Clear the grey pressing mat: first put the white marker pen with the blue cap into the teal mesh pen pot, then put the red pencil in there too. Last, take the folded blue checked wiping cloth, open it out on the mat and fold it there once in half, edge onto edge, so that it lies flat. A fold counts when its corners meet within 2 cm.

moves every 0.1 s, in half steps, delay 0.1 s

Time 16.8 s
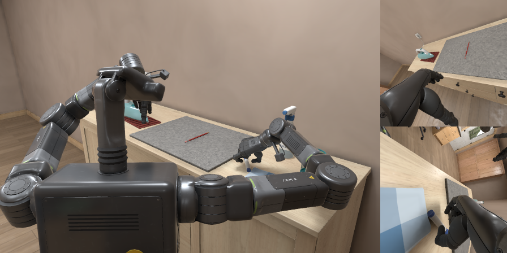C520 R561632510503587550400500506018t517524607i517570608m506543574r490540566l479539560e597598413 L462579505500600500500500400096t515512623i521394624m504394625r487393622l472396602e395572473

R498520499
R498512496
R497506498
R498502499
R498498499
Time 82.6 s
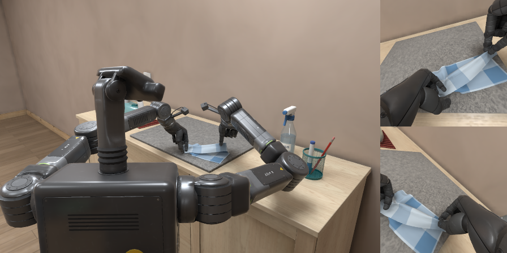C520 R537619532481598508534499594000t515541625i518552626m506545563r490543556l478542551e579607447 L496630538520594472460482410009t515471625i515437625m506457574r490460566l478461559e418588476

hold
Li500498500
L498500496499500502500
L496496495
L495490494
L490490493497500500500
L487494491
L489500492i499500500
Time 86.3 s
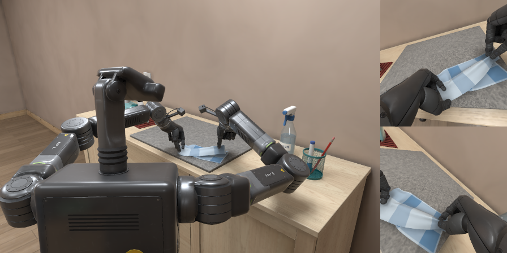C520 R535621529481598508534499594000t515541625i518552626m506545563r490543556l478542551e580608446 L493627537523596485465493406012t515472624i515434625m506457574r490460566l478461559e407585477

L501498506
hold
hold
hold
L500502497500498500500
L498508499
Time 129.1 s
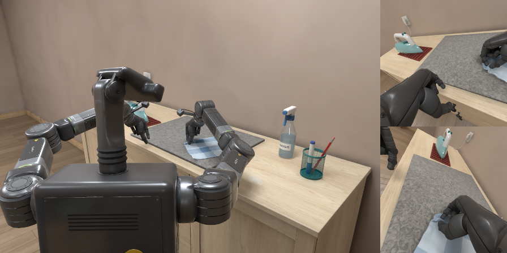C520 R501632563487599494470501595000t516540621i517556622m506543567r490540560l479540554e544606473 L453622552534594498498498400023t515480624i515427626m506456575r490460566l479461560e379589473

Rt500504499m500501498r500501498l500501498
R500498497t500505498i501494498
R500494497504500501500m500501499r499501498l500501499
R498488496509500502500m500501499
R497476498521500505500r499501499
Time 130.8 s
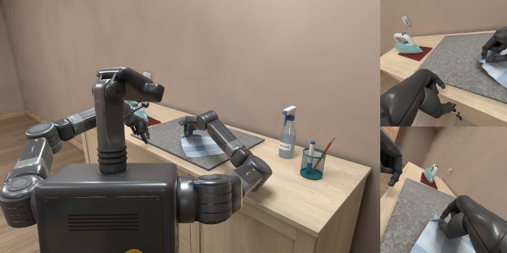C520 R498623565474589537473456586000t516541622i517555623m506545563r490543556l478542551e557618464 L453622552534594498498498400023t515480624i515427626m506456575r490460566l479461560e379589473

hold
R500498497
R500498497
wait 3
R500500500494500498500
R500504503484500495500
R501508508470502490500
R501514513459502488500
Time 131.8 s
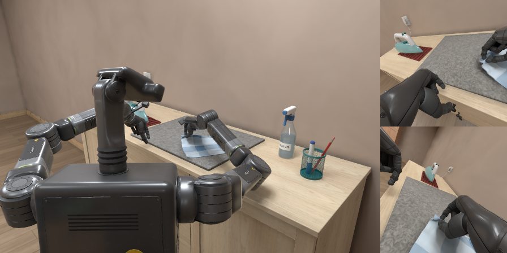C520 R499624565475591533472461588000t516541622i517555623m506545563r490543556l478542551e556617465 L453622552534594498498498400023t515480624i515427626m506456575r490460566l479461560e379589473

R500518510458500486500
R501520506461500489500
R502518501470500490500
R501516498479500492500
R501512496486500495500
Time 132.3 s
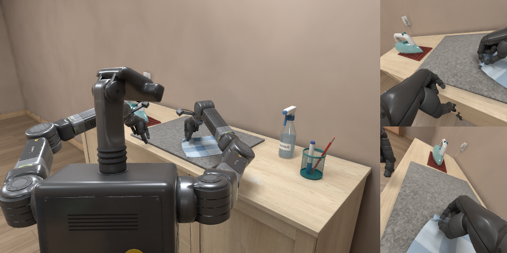C520 R499629566484599502471494595000t516541622i517555623m506545563r490543556l478542551e543606473 L453622552534594498498498400023t515480624i515427626m506456575r490460566l479461560e379589473

R501508496492500497500
R500502497
R500500497498500499500
hold
hold
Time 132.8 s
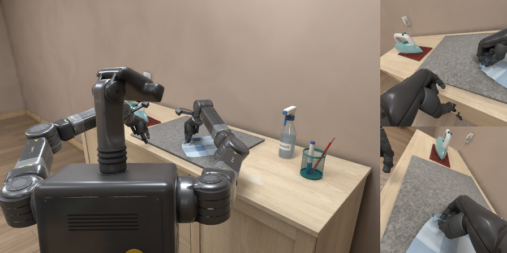C520 R500632566487599495470501595000t516541622i517555623m506545563r490543556l478542551e539604474 L453622552534594498498498400023t515480624i515427626m506456575r490460566l479461560e379589473

hold
Rt500498500i500501500m500500502r500499502l500499501
Rt499485502i498513502m500499507r500499504l501498505
Rt499476503i498522503r500496507
Rt499477502i498523502m500499509r500498508l501498507
Rt499482501i498521501l500499504
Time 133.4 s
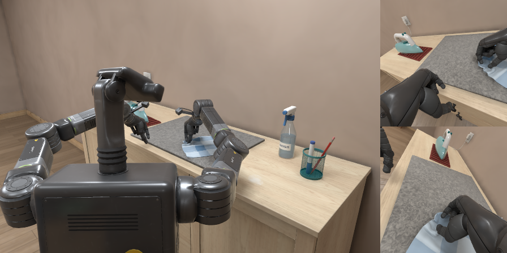C520 R500631566487599495470501595015t515525624i516566625m506544569r490540561l479540556e539604474 L453622552534594498498498400023t515480624i515427626m506456575r490460566l479461560e379589473

Rt500491500i499517500
Rt500497500i499513500l500500501
Rt500501500
Ri500506500
Rt500506500i500498500
Rt501511499i501490500m500500498r500500498l500501498
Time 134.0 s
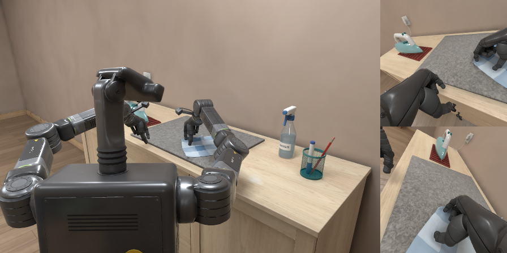C520 R500631566487599495470501595034t515514624i515584625m506543574r490540566l478539559e539604474 L453622552534594498498498400023t515480624i515427626m506456575r490460566l479461560e379589473

Rt501515498i501484499m500500497r500500497l501500497
R500500497t501513498i502484499m500500497l501501497
Ri501488499m500500497r500500497l501501497
Ri500495500m500500497r500500497
Rt499499501i499499500m500500497l500500498
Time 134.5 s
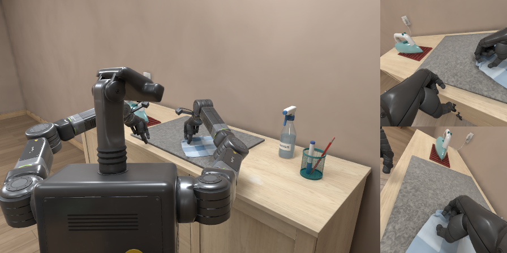C520 R500631566487599495470501595013t516530622i516570624m506543571r490540563l479540556e539604474 L453622552534594497498498400023t515480624i515427626m506456575r490460566l479461560e379589473

Rm500500497r500501497l500500498
Rt499498501i500501500m500501498r500501499
Ri500501501m500501500l500500501
Rt500499501m500500502r500500502
R500494497t500498501i500502501m500500503
R500486497t500495501i500503501m500499504r500500502l500500502
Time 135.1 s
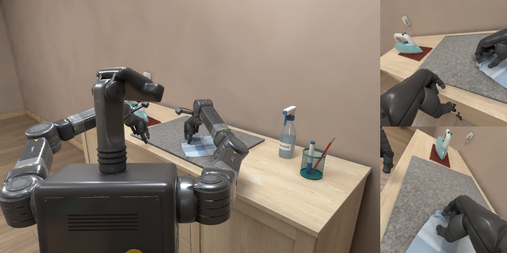C520 R500631566487599495470501595013t515529624i516569625m506544568r490541560l478540555e539604474 L453622552534594498498498400023t515480624i515427626m506456575r490460566l479461560e379589473

R500474497502498497500t500492500i500505500m500500505r499501503l500500503
R498462499506492492500t500492500m500500505r499501503
R497462498510478483500r500500502
R493470500519464471500i499501500r500500502l500500501
R491482498523454462500
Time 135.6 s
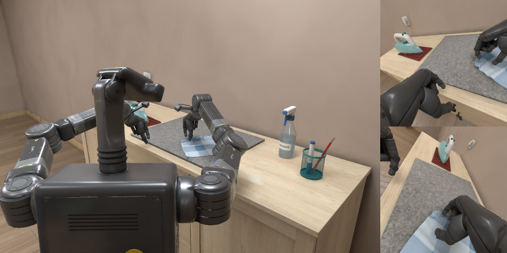C520 R500625566495600498461500592024t515520624i516574625m506544574r490541564l478540558e538600475 L453622552534594498498498400023t515480624i515427626m506456575r490460566l479461560e379589473

R491486498525450459500r500499501
R494490498523454462500r500499501l501499501
R496492499519464471500
R497494498510478483500
R500496497505490494500
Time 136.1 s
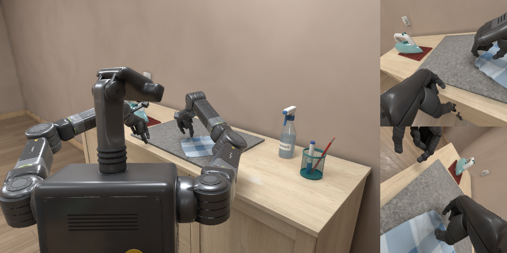C520 R499622567522596519431501572025t515520624i515574625m506544574r490540566l479539559e538599475 L453622552534594498498498400023t515480624i515427626m506456575r490460566l479461560e379589473

R500498497
R500500497500500500500
hold
Rt500502500i500498500
R501504498501496498500t500504500i501496500m500500499
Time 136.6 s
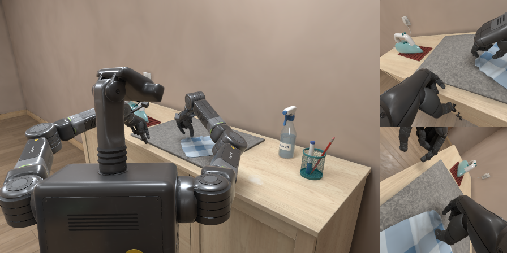C520 R499623568523595521429502571025t515520624i515574625m506544574r490540566l479539559e538599475 L453622552534594498498498400023t515480624i515427626m506456575r490460566l479461560e379589473

R500514500504492498500t500502500i500498500m499500500
R502526501506488495500t500504500i500496500m500500499
R500530503506488495500t500499500i500501500m500500501
R502528501504490495500
R501526498m500500501
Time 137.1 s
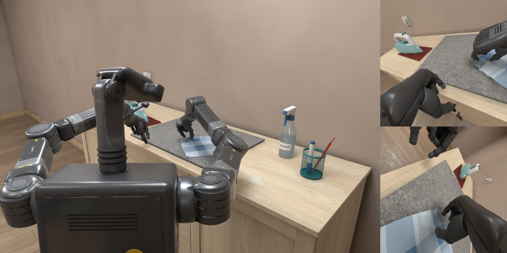C520 R499628569524593526424502565020t515523624i515571625m506543574r490540566l479539559e539602475 L453622552534594498498498400023t515480624i515427626m506456575r490460566l479461560e379589473

R500518497
R500512497
R500506497
hold
hold
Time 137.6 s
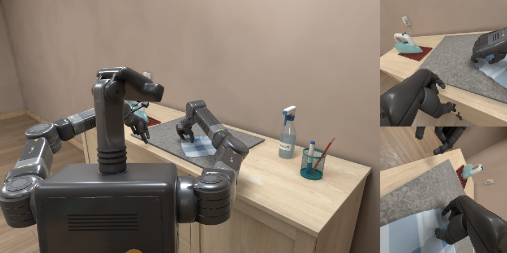C520 R499631569524593527423501564022t515521624i515572625m506543575r490540566l479539559e539604474 L453622552534594498498498400023t515480624i515427626m506456575r490460566l479461560e379588473

R500504497502500504500
R501504496504500505500
R502504497504500505500i500500501
hold
hold
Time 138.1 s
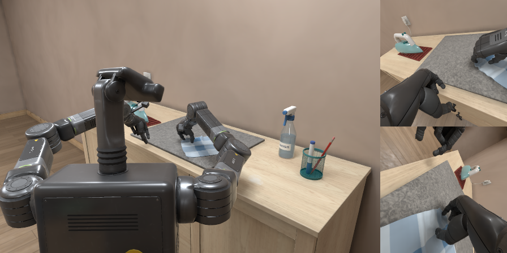C520 R499631569521593529423498564022t514522624i515573626m506543575r490540566l479539559e541606473 L453622552534594498498498400023t515480624i515427626m506456575r490460566l479461560e379589473

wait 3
Rt501504501i500493500
R500502497
Rt501505500i500492499
Rt501507499i500492499
R501502498t502507499i501493499
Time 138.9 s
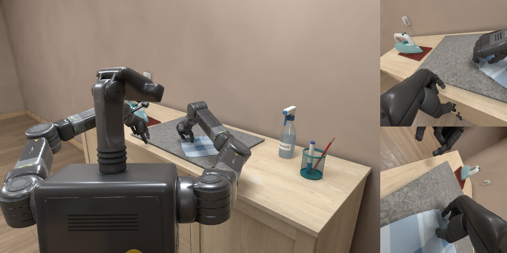C520 R499631568521593529423498564018t513523625i515567626m506543575r490540566l479539559e541606473 L453622552534594498498498400023t515480624i515427626m506456575r490460566l479461560e379589473

hold
Rt502504500i501495500
Rt501503500i500495500
Rt501503500
Rt501504500i501493499
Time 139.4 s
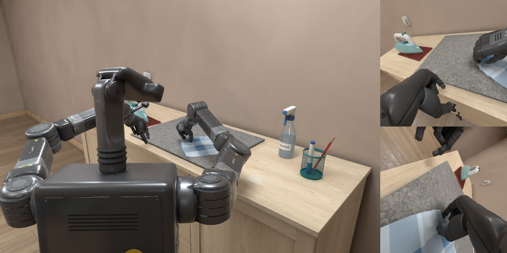C520 R499631569521593529423497564007t515530624i516560626m506543575r490540566l479539559e541606473 L453622552534594498498498400023t515480624i515427626m506456575r490460566l479461560e379589473

Rt500504500i501493499
Rt500504500
Rt500504500i501495500
Rt501504500i501495499
Rt500504500i501494499
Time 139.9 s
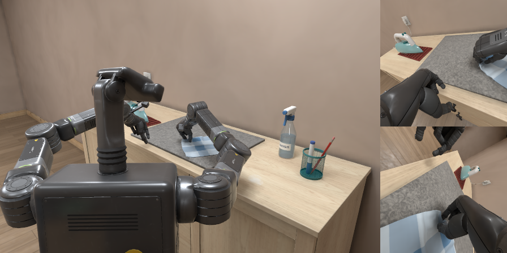C520 R499631569521593529423497564000t515534624i516555626m506543575r490540566l479539559e541606473 L453622552534594498498498400023t515480624i515427626m506456575r490460566l479461560e379589473

Rt500504500i501494498
Rt500505500
Rt500506500
Rt500507500i500499500
Ri500499500
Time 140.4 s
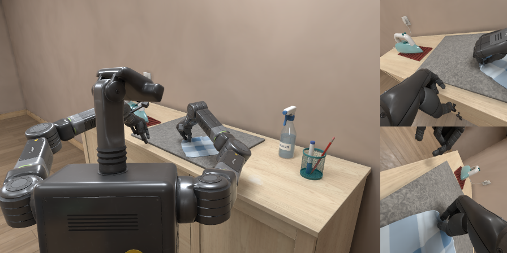C520 R499631569521593529423497564000t515538625i517552626m506543575r490540566l479539559e541606473 L453622552534594498498498400023t515480624i515427626m506456575r490460566l479461560e379589473

Rt501508497i501493498m500500499
Rt502513495i502487495m500500497r500500497l500500498
R501502498t502517494i503483494l501500497
Rm500500497r500500497
Rm500500497r500500497l501501497
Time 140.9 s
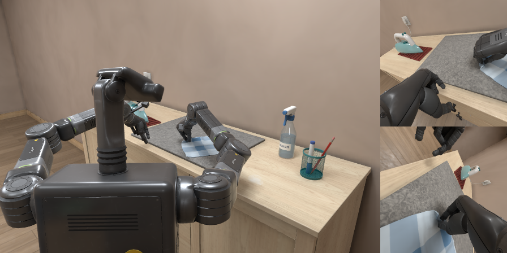C520 R499631569521593529423498564000t514539625i516553626m506544572r490540564l479539558e541606473 L453622552534594498498498400023t515480624i515427626m506456575r490460566l479461560e379589473

Rm500500497r500500497
Rt502517494m500500497l500500498
Rm500500497r500500497l500500498
Rm500500497l500500498
R500496497500500500500m500500497r500501497l500501498
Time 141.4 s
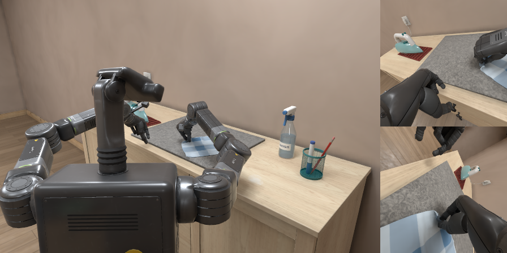C520 R499631569521593529423498564000t514539625i517552626m506544567r490540559l479540554e541606473 L453622552534594498498498400023t515480624i515427626m506456575r490460566l479461560e379589473

R502494497m500500497l500501498
R504488495r500501498
R508478493500502500500t502513496i502488496m500501498r500501499l500501499
R509466487t501510497i501492497r500502499
R516466482m500501501r500501500l500500501
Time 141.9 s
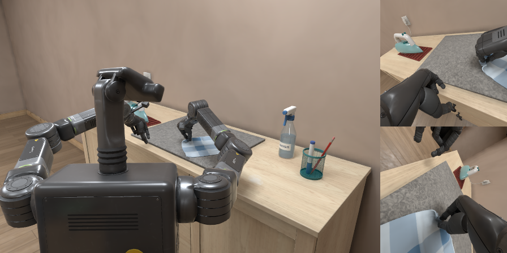C520 R500629568522593529423498564000t514539626i517552626m506544564r490541557l478541551e542605473 L453622552534594498498498400023t515480624i515427626m506456575r490460566l479461560e379589473

R520470480r500500501
R520480483t501512497i501491497m500500502
R514484488r500500501l501500501
hold
hold
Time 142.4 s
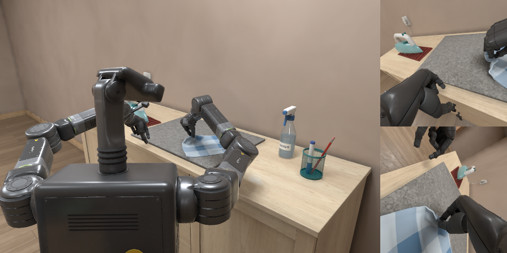C520 R505623565522593529423498564000t514539626i517552626m506545565r490542558l478541553e547604472 L453622552534594498498498400023t515480624i515427626m506456575r490460566l479461560e379589473

R498498496r499500501
hold
hold
hold
R505498494
R512498487
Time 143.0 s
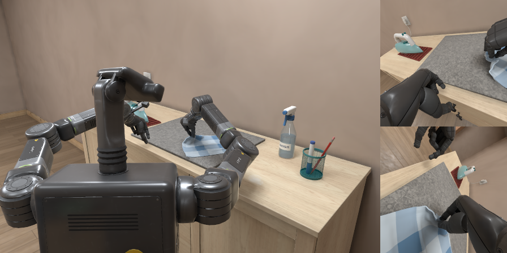C520 R504623564522593529423498564000t514539626i516552626m506545565r490542559l479541553e547604472 L453622552534594498498498400023t515480624i515427626m506456575r490460566l479461560e379589473

R524498478
R530498472500498500500
R534502470
R533510472
R530518472
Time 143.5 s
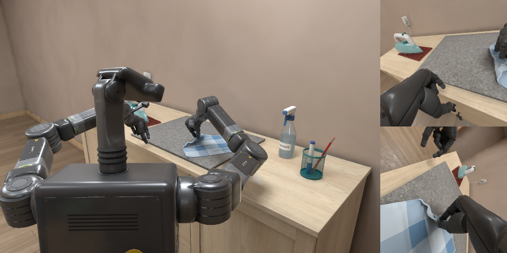C520 R510623560521593529423498564000t514539626i516552626m506545565r490542559l479541553e554606468 L453622552534594498498498400023t515480624i515427626m506456575r490460566l479461560e379589473

R525520476
R519516481
R512510487
R506504492
hold
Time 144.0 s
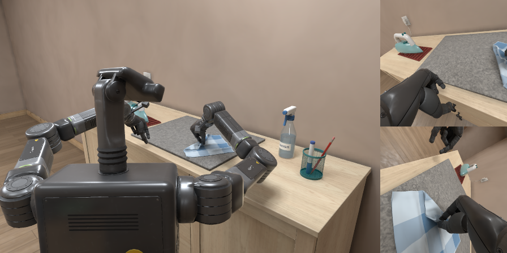C520 R516628554521593529423498564000t514539626i516552626m506545565r490542559l479541553e561610464 L453622552534594498498498400023t515480624i515427626m506456575r490460566l479461560e379589473

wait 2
Rt502511497m500500501
Rt502506498i501496499m500499503r500499502l501500502
Rt501496499i499509501m500499505r500500502l500500502
Rt501489499i498513500m500499508r501497504l501498505
Rt501488499i498517500m500500506r501498504
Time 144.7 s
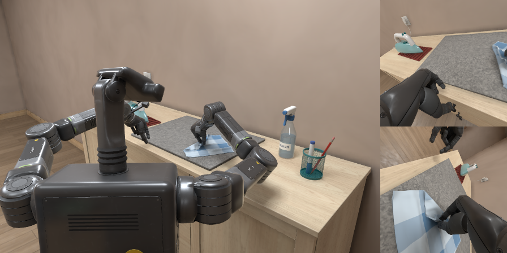C520 R516628554521593529423498564000t514538625i516554626m506544569r490542561l478541555e561610463 L453622552534594498498498400023t515480624i515427626m506456575r490460566l479461560e379589473

Rl500499504
Ri500505499r500500502l500500502
Rt500499499i500499499r499500502
hold
Ri500499500r500501501
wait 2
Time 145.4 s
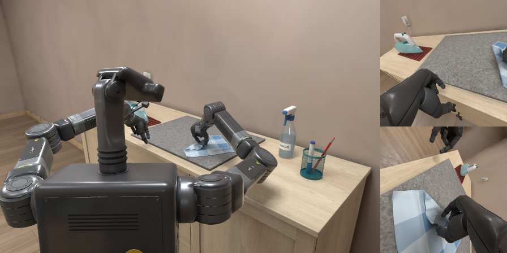C520 R516628554521593529423498564013t515527624i515566625m506544574r490539566l479539559e561610463 L453622552534594498498498400023t515480624i515427626m506456575r490460566l479461560e379589473

R500494497t500495501i500505500
R498490499
R498480499
R496474499
R496470499
R496472499
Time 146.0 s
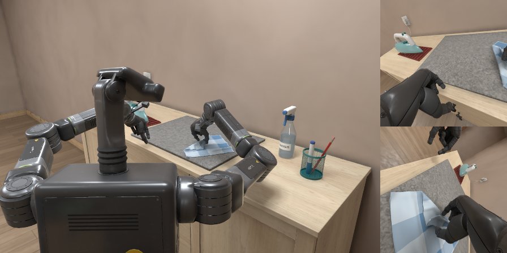C520 R516625555521593529423498564020t515523625i515571625m506544574r490540566l479539559e560609464 L453622552534594498498498400023t515480624i515427626m506456575r490460566l479461560e379589473

R497478500
R498484499
hold
hold
hold
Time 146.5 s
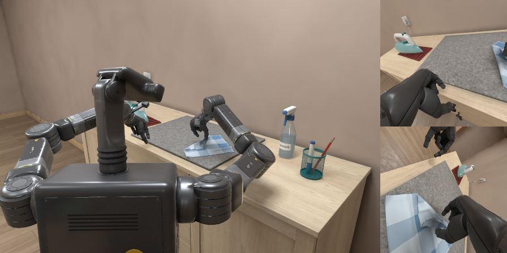C520 R516621555521593529423498564020t515523625i515571625m506544574r490540566l479539559e559606465 L453622552534594498498498400023t515480624i515427626m506456575r490460566l479461560e379589473

R494504491498498496500
R489512485494494491500
R487524478489492487500
R485528477488490486500
R491530481491492488500
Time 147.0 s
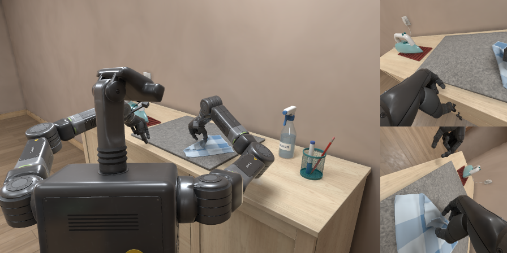C520 R514625552526593525421506560020t515523625i515571625m506544574r490540566l479539559e559606465 L453622552534594498498498400023t515480624i515427626m506456575r490460566l479461560e379589473

R499526487
R510516493
R515506496e510500493
R518498499
R520494497
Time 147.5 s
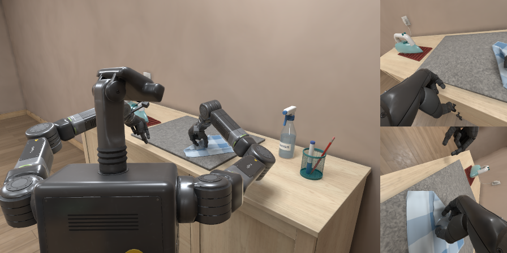C520 R516630550529593524419510558020t515523625i515571625m506544574r490540566l479539559e559608465 L453622552534594498498498400023t515480624i515427626m506456575r490460566l479461560e379589473

R520490497
R520488497
R520488500
R521492498
R521496498
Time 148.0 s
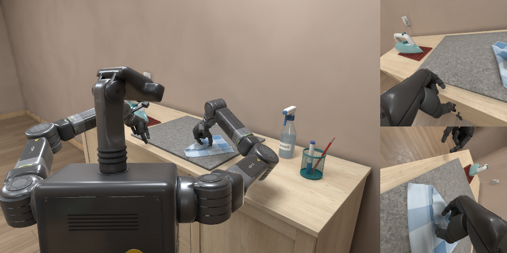C520 R521628550529593524419510558020t515523625i515571625m506544574r490540566l479539559e562607463 L453622552534594498498498400023t515480624i515427626m506456575r490460566l479461560e379589473

R520500497
R516506499
R513508499
R510508500
R507506500
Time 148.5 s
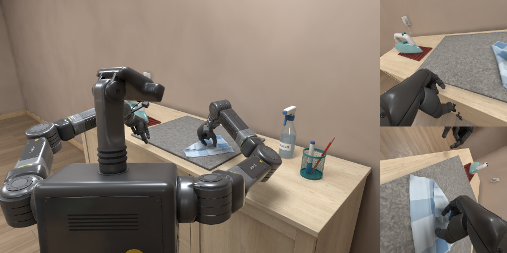C520 R525629550529593523419510558020t515523625i515571625m506544574r490540566l479539559e564608462 L453622552534594498498498400023t515480624i515427626m506456575r490460566l479461560e379589473

hold
hold
hold
R500496493
R502496491
R504496488
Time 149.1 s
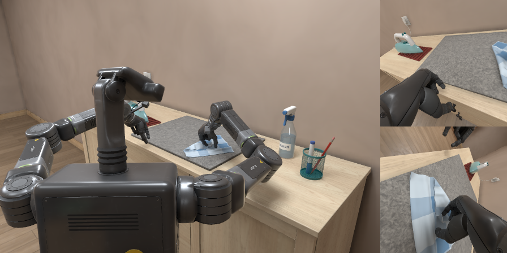C520 R526630550529593524419510558020t515523625i515571625m506544574r490540566l479539559e564608461 L453622552534594498498498400023t515480624i515427626m506456575r490460566l479461560e379588473

R503496490
hold
hold
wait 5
R501496496
R502496494
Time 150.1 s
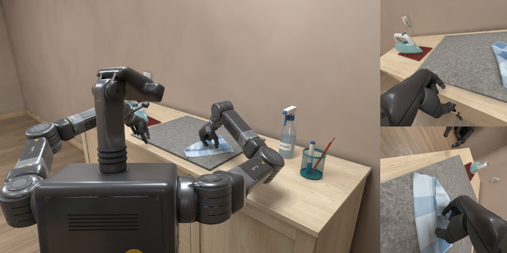C520 R527630549529593523419510558020t515523625i515571625m506544574r490540566l479539559e566608460 L453622552534594498498498400023t515480624i515427626m506456575r490460566l479461560e379589473

R505496494500502500500
R506496492
R506496492
R503496492
R501496496
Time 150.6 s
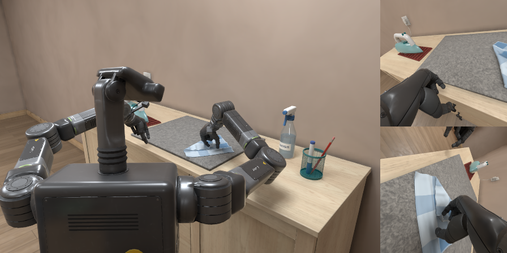C520 R528630547529593523420510559020t515523625i515571625m506544574r490540566l479539559e567608459 L453622552534594498498498400023t515480624i515427626m506456575r490460566l479461560e379589473

hold
hold
L506498495502504504500
L517498490501506508500
L535498483501508516500
L548500478502512521500
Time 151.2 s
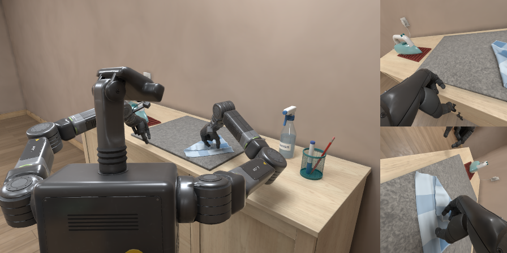C520 R529630547529593523420510559020t515523625i515571625m506544574r490540566l479539559e567608459 L454622551533595498496499400023t515480624i515427626m506456575r490460566l479461560e381588473

L558500475504514525500
L557500477504514525500
L544498480502510521500
L528500486501506513500
L510498493501502506500
